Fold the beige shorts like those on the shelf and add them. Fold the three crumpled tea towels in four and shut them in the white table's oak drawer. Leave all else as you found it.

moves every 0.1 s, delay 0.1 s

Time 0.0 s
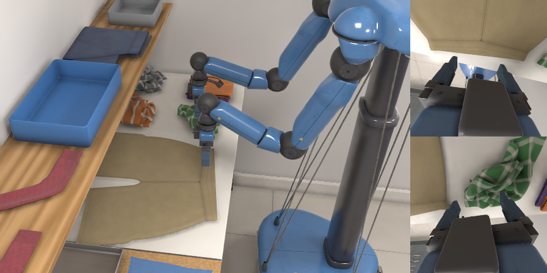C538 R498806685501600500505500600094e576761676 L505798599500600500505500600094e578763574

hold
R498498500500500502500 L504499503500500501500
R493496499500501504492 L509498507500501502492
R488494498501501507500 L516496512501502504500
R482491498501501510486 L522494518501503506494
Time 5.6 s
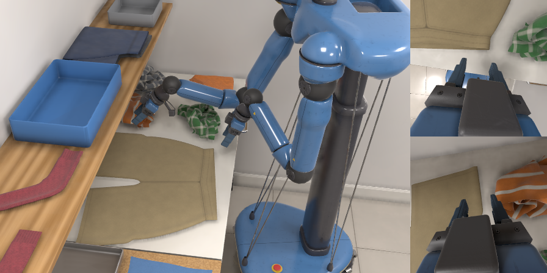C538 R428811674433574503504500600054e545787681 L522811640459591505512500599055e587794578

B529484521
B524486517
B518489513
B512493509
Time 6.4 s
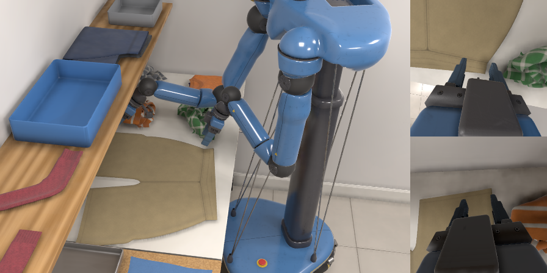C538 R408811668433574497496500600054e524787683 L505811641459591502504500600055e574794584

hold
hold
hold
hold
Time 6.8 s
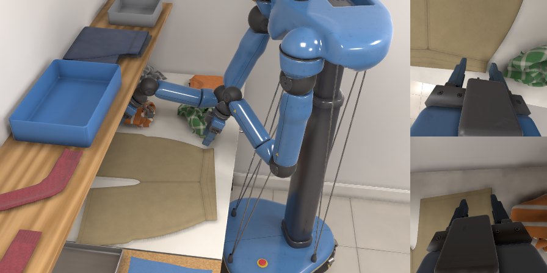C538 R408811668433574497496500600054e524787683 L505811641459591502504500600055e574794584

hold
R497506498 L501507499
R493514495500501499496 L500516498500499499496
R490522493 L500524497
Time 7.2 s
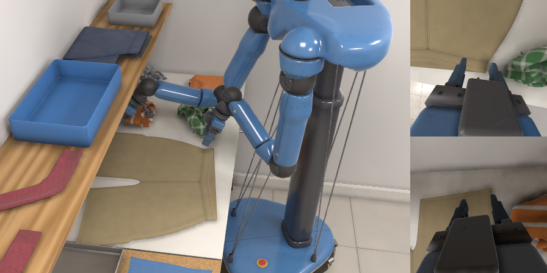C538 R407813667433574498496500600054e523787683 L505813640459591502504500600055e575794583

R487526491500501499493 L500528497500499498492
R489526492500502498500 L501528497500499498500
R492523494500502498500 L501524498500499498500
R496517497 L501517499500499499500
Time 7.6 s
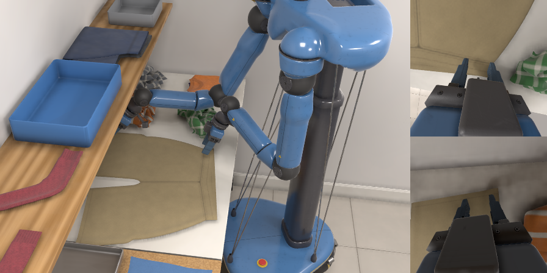C538 R403823664435576499499500600047e519785681 L505824639461592501503500600047e577794581

R499511499500501500500 L500511500
R500507500 L500508500
R500505500 L500505500
L501503500
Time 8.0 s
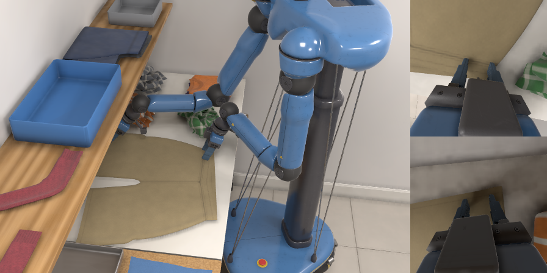C538 R401829663436576500500500600047e518784681 L505830639462593501502500600047e578794580

R500501500500500500497
R500500500500500500496 L500501500
R500500500500500500508
hold
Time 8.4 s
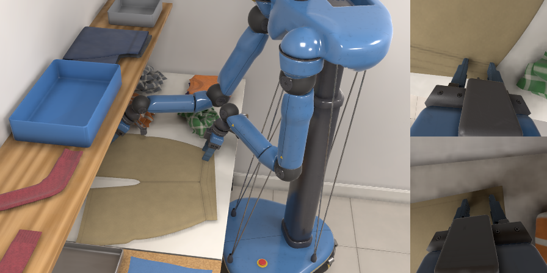C538 R401830663435576500500500600047e518784681 L505831639462593501502500600046e578794580

hold
R500500500500500500503
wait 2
R500501500 L500502500
R500503500 L500503500
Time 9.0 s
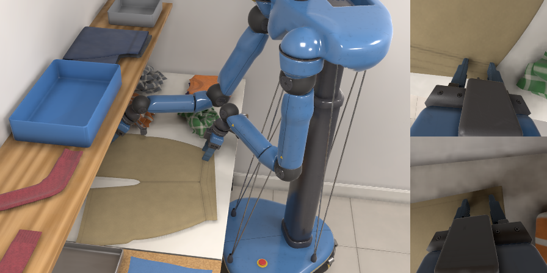C538 R401830663435576500500500600046e518784681 L505831639462593501502500600046e578794580

hold
hold
L500503500
R500502500500500499490 L500503500500500499490
R500502500500500499490 L500503500500500499490
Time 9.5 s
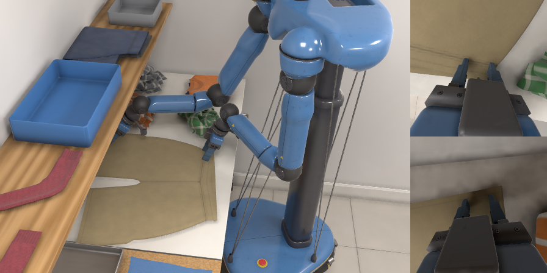C538 R401830663435576500500500600046e518784681 L505831639462593501502500600046e578794580

R500502500500500500490 L500503500500500500490
hold
L500503500500500499490
hold
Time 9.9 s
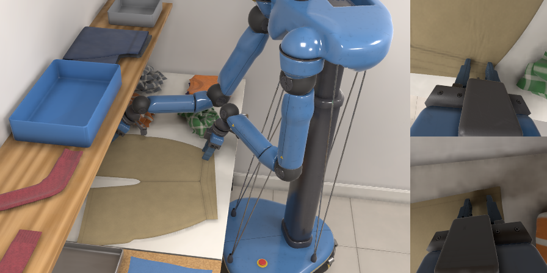C538 R401830663435576500500500600036e518784681 L505831639462593501502500600037e578794580

R500502500500500499490 L500503499500500500490
R500502500500500499490
R500502500500500500490 L500503500500500499503
hold
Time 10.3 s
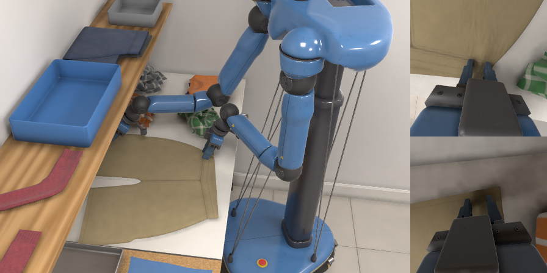C538 R401830663435576500500500600036e518784681 L505831639462592501502500600027e578794580

hold
R500502501500500499504
R500502501500500499493 L500503499500500500490
L500503499500500500490
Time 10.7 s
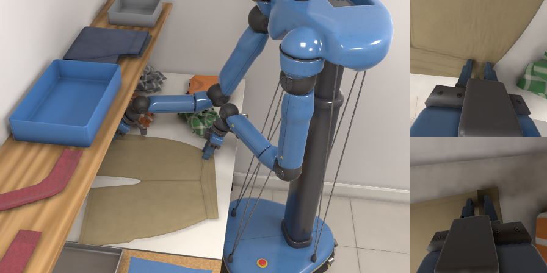C538 R401830663435576500500500600026e518784681 L505831639462593501502500600030e578794580

R500502500 L500503500499500500490
R500502500500500500504
hold
hold
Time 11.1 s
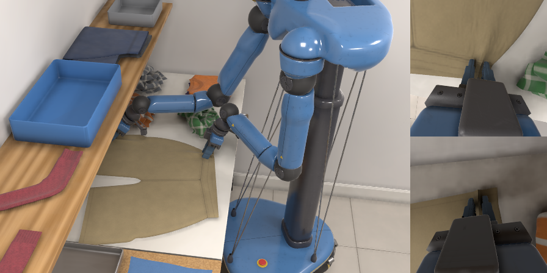C538 R402830663435576500500500600020e518784681 L505831639462593500502500600021e578794580

R500502500500500500491 L500503499500500499490
R500502500500500500490 L500503499500500499490
R499502500500500499490
hold
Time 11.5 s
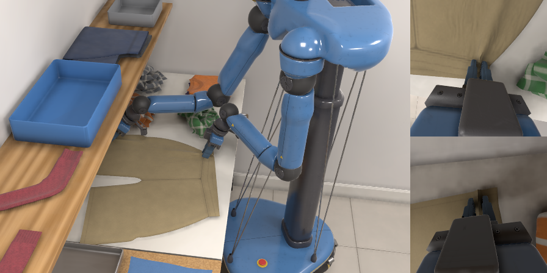C538 R402830663435576500500500600020e518784681 L505831639462593501502500600012e578794580

hold
R500502501500500500503
R500502501500500500495 L501503500500500500494
R500502501500500500493 L501503500500500500494
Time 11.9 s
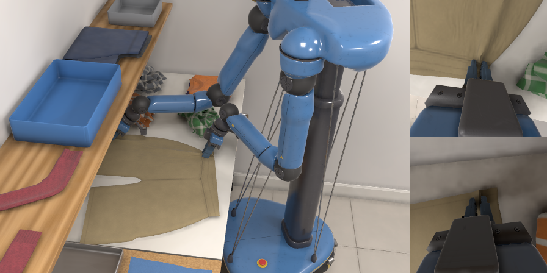C538 R401830663435576500500500600014e518784681 L505831639462593501502500600012e578794580

R500502500500500500493 L500503499500500499494
R500502500500500500493
hold
hold
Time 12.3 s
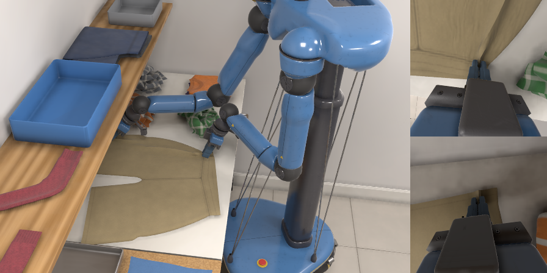C538 R402830663435576500500500600006e518784681 L505831639462593501502500600007e578794580

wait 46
R500497499 L501502500
R500491497501500500500 L501499500501500500500
R500483494 L501496499502500500500
R500478492501499501500 L501494499502500500500
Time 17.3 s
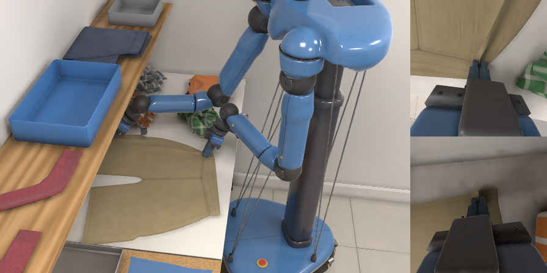C538 R402828663435576500500500600006e518784680 L505830639462593502502499600007e578794579

R501476489502499502500 L500492499503500500500
R502476487 L500491499504501500490
R501478485501499501500 L501491499504501500500
R501481484502499502500 L501491499503501500500
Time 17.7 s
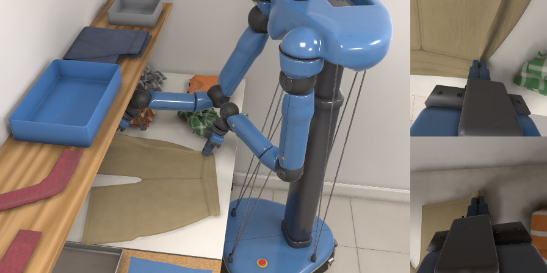C538 R402818658434575501499498600006e518784679 L505827639462592506503495600006e579794578

R501484482502499502500 L500492499504501500500
R501485481502499502500 L500492499506502500500
R501486479502498502500 L501492498507502500500
R501486478503498502500 L501492498507502500500
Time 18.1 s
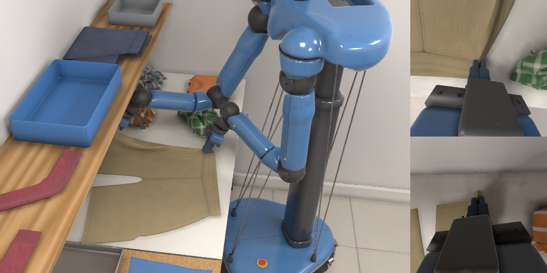C538 R402811650432573502497495600006e517783675 L505824638463592513505488599005e581793577

R501488475503498502500 L500493498506502500500
R502490474502498502500 L500493498506502500500
R501492474502498502500 L501493498506502500500
R501494476502499502500 L501494498506502500500
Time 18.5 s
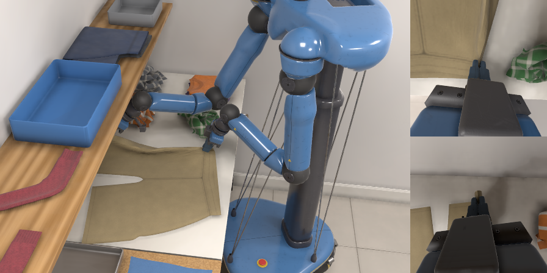C538 R403805638429571503494490599006e515781669 L505820637463590524508477597005e585793575

R501496480501499501500 L501496498505501500500
R501497486501499501500 L500497498503501500500
R500499493
R500500498 L500500500501500500500
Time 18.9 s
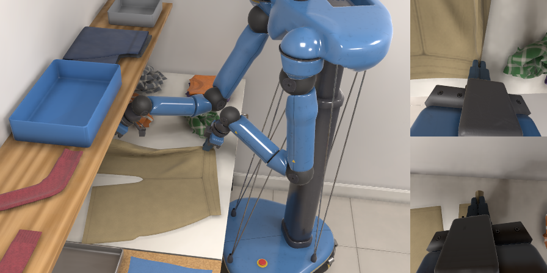C538 R403804631428570504493488599006e514779666 L505818636464588530510472595005e587792574

hold
hold
hold
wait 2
B500502500
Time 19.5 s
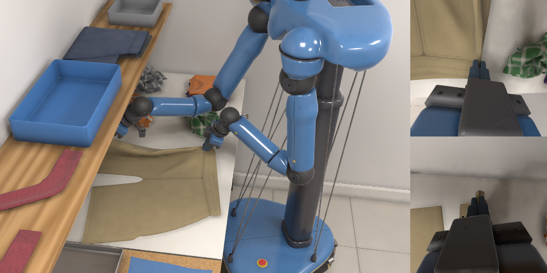C538 R403804630428569504493488599006e514779666 L505819636464588530510471595005e588792574

B501510500
B502522500
B504534500
B504544500
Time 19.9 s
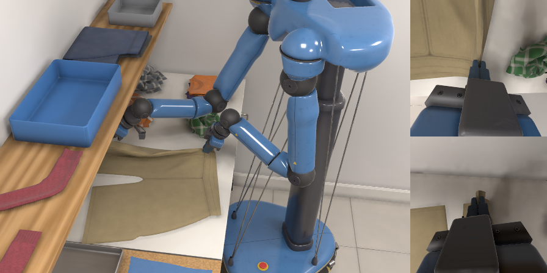C538 R403804625428569503493488599006e514779662 L505819631464588530510472595005e588792570

B505552500
B505557500
B506558500
B506557500
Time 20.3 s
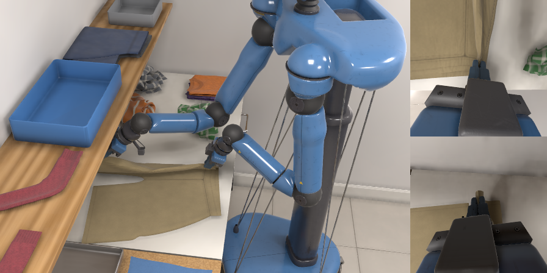C538 R405804601428569504493488599006e516779640 L507819606464588530510471595005e589792548

B506554500
B505549499
B504541499
B503531500
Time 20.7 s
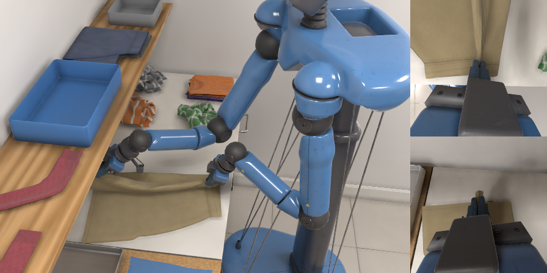C538 R406804577428569504493487599006e517779615 L508819583464588531510471595005e591792524

B502518501
B500507500
hold
hold
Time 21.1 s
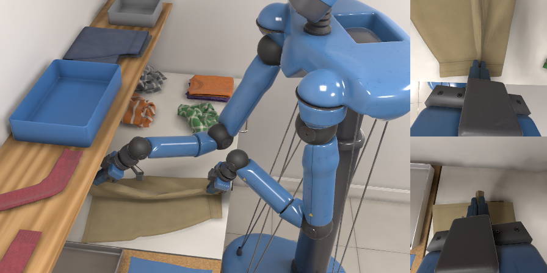C538 R407804571428569504493488599006e518779606 L509819576464588531510471595005e592792514

hold
hold
hold
B500500500
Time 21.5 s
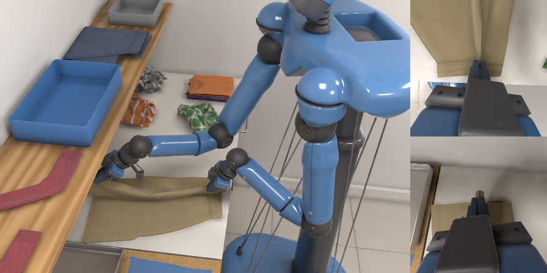C538 R407804571428569504493488599006e518779606 L509819576464588530510471595005e592792514

hold
hold
hold
hold
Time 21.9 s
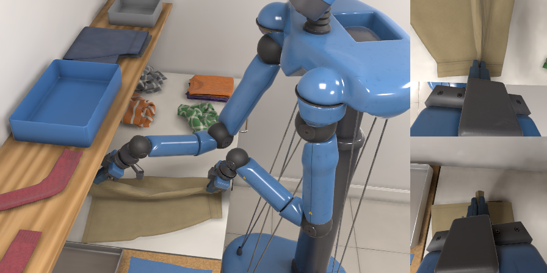C538 R407804571428569504493488599006e518779606 L509819577464588530510471595005e592792514

hold
hold
hold
hold
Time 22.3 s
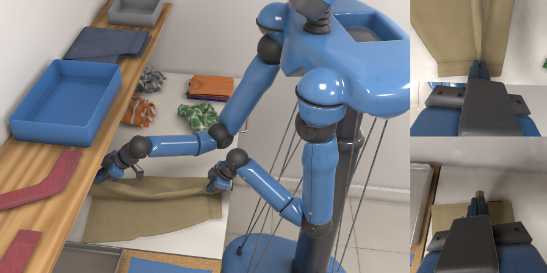C538 R407804571428569504493488599006e518779606 L509819577464588530510471595005e592792515

R501500495 L500500499502501500500
R501500489501500500500 L500500497504501500500
R501501483502499500500 L501501496506502499500
R502503478503499500500 L501502495508503499500
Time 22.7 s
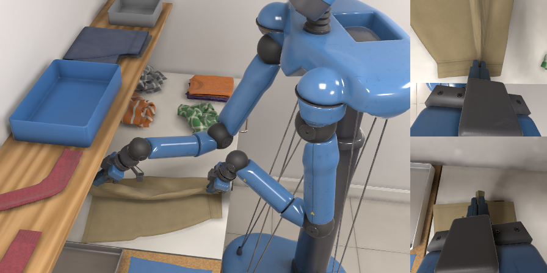C538 R407804568428569504493487599006e518779605 L509819576465587534511467594005e593792514

R502505475503499500500 L500502494509503500500
R502506475503499500500 L501502494510503500500
R502507476503498500500 L501502495511503499500
R502509477503498500490 L501503495511503499500
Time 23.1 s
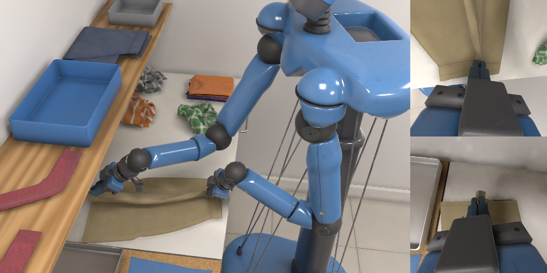C538 R408807556428569507491481598006e515774598 L509820573468581550515452587005e600791515

R502511479503499500500 L501504496510504499500
R502513480503499500500 L501504496510504499500
R502516481503498500500 L501505496511503499500
R502518482503498500500 L502505497511503499500
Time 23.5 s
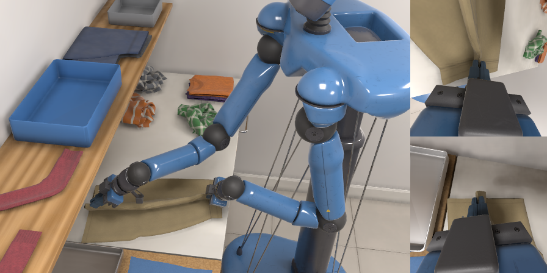C538 R408813547428569509489477597004e514770592 L509822571472572563518439577005e604790519

R502519484503498500500 L502504498511503499500
R501519486503499500500 L501504498510503499500
R500516490502499499500 L501503498508502499500
R500511494501499499500 L501502499505501499500
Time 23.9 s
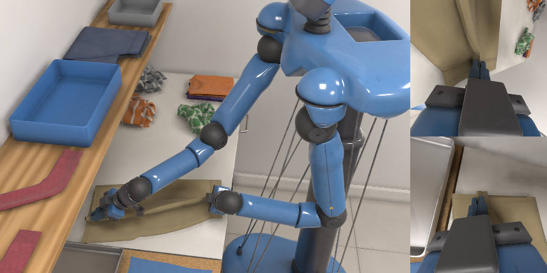C538 R409821541428569511488473595004e511765587 L510824571475563573520429568005e604790522

R501505497 L501501500503501500500
L501500500501501500500
hold
R499500500 L500500500
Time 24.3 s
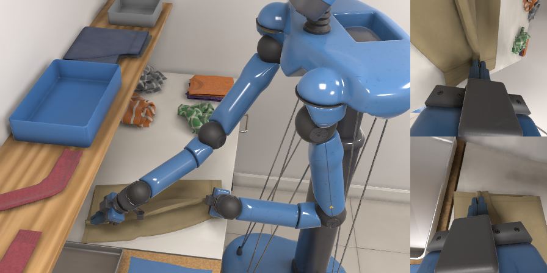C538 R409822540429569510487472595004e510763585 L510824570476561576520427565005e604790523

hold
hold
hold
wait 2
R500500500500500501510 L501499500500500500509
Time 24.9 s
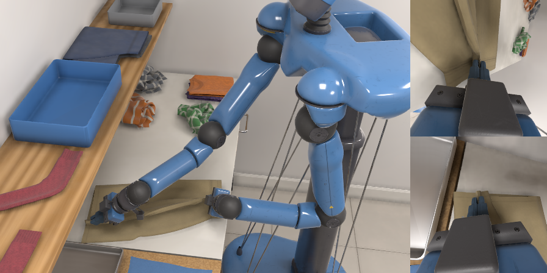C538 R409823540429569510487472595004e510763585 L510824570476561576520427565005e604790523

R500500500500500501503
R500499500500500500510 L501500500500500500510
R500499499 L500500500500500500509
R500499499
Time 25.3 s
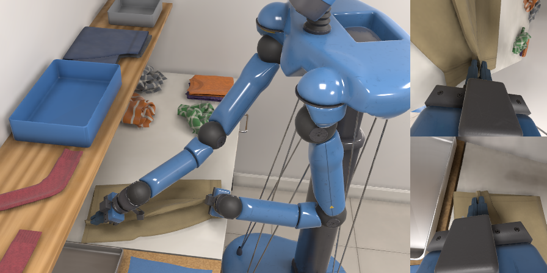C538 R409822540428569510487472595006e510762585 L510824570476561575520427566015e604790523

L500499500500500500497
hold
hold
R500499500500500500511 L500500500500501500512
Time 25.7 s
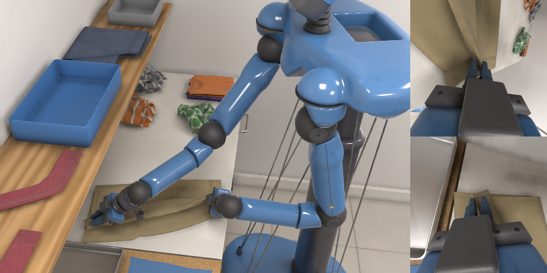C538 R409822540428569510487472595014e510762585 L510824570476561575520427566012e604790523

L500499500
R500498499500500500510 L500498499500500500523
R500498499 L500498498
R501497498500500500505 L500497497498499499516
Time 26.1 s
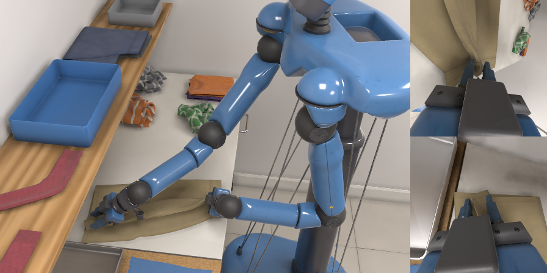C538 R409822540428569510487472595035e510762585 L510824570476561575521427565031e604790523

R502495497498499499500 L500496496493498499500
R504492497496499499505 L500494493488496499505
R506488497496499499500 L501491490487496499500
R507485496497499499503 L501488488487496500504
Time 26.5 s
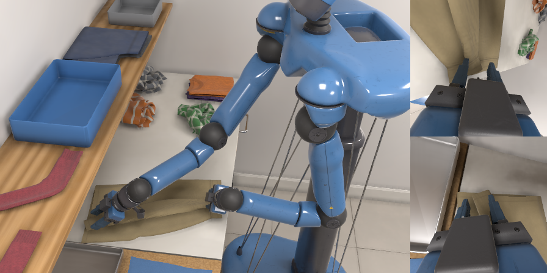C538 R410819539429570507486476596045e511764586 L510822567474570566517436575045e604790522

R508484496497499499500 L501486487488496500500
R507485496497499499500 L501486488489496499500
R506489497497500499500 L501489490492497499500
R504492498 L501493494495498499500
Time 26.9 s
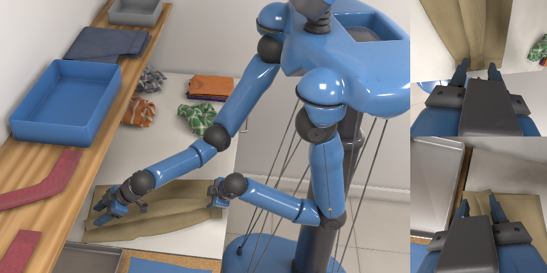C538 R413813537430572503484481597048e514768588 L510816562471581551512450586049e603790520

hold
R500499500500500500503 L500499499499500500500
hold
hold
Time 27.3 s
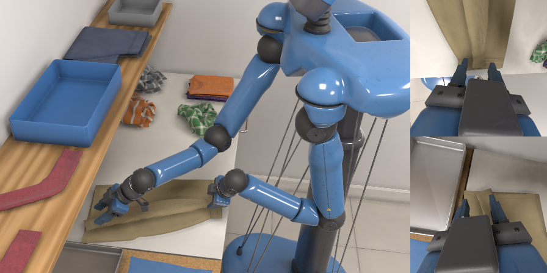C538 R414811536430572502484482597048e515769588 L510815560471583548510452587049e603791520

hold
hold
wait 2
R503500509501498499500 L499499500498502501503
R506501519502496498500 L497499500497504501506
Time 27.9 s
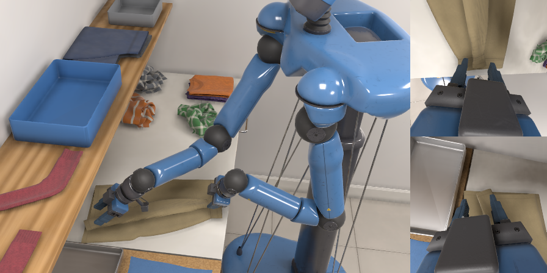C538 R414811537431572502484482597051e515770590 L510815560471583548511453587049e602791520

R508502529502494496500 L495499501495505501500
R510502538503492495500 L493498501492506502510
R512502543504491495500 L492498501491508502500
R513502545504490494500 L490498500491509503504
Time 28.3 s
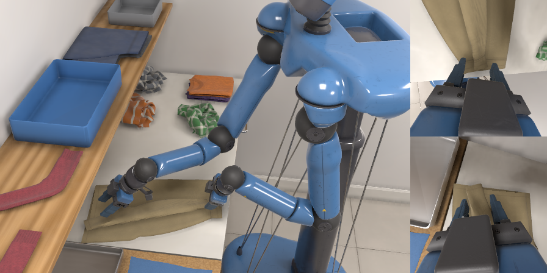C538 R418812548434576499474480594051e519777598 L508814561472586544518460590059e598792520

R513503544505490494500 L490499500491509503500
R514503542505490494500 L490500501490509502503
R514503539505490494500 L488500501490509502500
R513503538505490493500 L487499501491508503504
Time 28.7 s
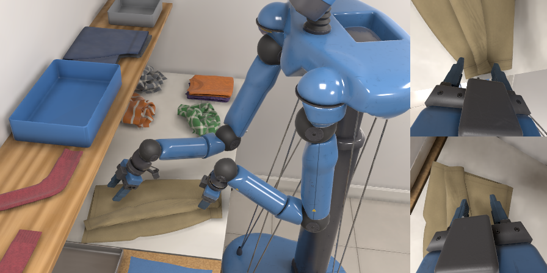C538 R424813567442581494458477588051e526784610 L504814561474590535532474591066e589793521

R513503535504490493500 L487500502491508503500
R513502533504490494500 L487500502491509502500
R513503531505489495500 L487500502492511501500
R513503528505487496500 L487500504493512500505
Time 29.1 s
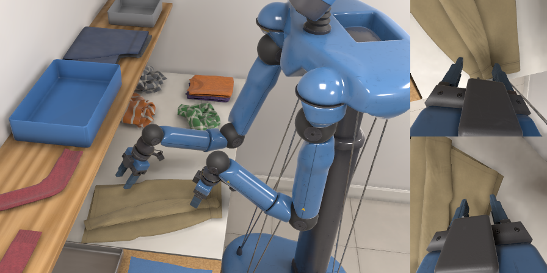C538 R431815585453588491441476577051e530788619 L497814562475594525547489588070e579794524

R513503527504487497500 L486501505493513499500
R513502526504487498500 L485502506493513498500
R514502526504487497500 L484502507494513498500
R514502525505486497500 L484502508494513499504
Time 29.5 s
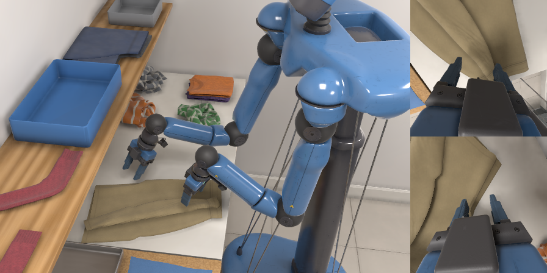C538 R436816595458590487427475564051e534789623 L492814564480596520561496579075e571793527

R513502523505486498500 L483503509494514499500
R513501522504487497500 L482504510494514498500
R513502521504487497500 L481504510494513498500
R512502520504487497500 L481504510493513499504
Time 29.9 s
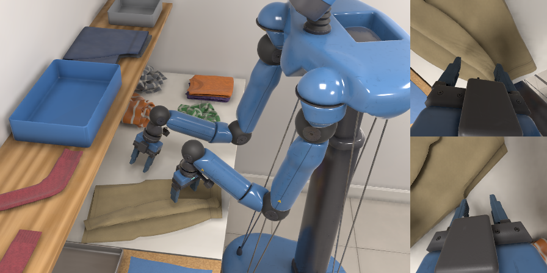C538 R443817607466593485413475543051e538791627 L483816568487598513578502563079e557791533

R512503518504487497500 L481505511493513499500
R511503516504486498500 L481505511494513499500
R511503514504486498500 L480506511494513499500
R510503512504487497500 L480507512494514498500
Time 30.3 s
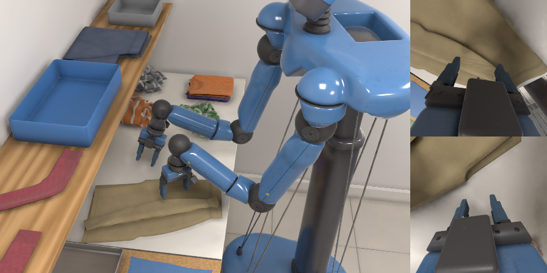C538 R448818614472595484405476522051e539791629 L475819573491599505589505545083e547787539

R509505510503488498500 L478510514496513497500
R508506508502490499500 L476514515498512496503
R506506506501491499500 L479517514498512496500
R504504504500491499500 L485517511499510496500
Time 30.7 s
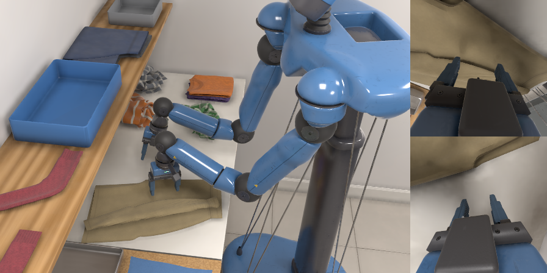C538 R452820618478596483402478505051e540791630 L465824579497600501596502527083e536780545

R503502502500495500500 L493515506500506498500
L498511501500502500500
L501506497
L502502494
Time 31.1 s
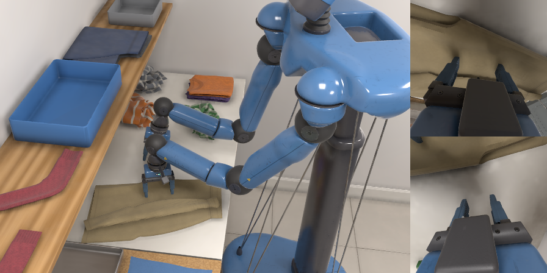C538 R453821619479596482402479498051e541791630 L462830582500600500598500519086e533778546

L502500488
L503500481
L504500477
L504499476
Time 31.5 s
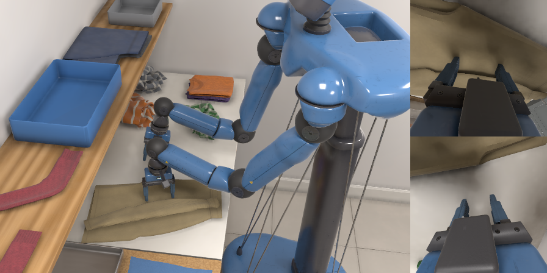C538 R453821619479596482402479499051e541791630 L463831575500600500598500519086e536781542

L504500479500500500497
L503500484
L502500491
L500499498500500500496
